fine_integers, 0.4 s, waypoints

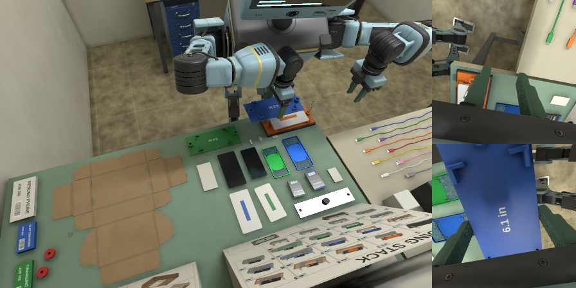R 318 -33 138, 0 -1 -100, -99 -16 0, 91. L 338 262 172, 0 0 -100, 99 14 0, 36. Base. Camera 901 -342 867, -52 7 -85, 14 99 0
31794,-3320,13783,23849,-20317,108,9141,33829,26196,17178,20639,23675,39,3624,0,0,0

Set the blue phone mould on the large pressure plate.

30588,4926,12233,23918,-20374,65,8155,33804,26194,17190,20632,23665,30,3624,-15,-17,1
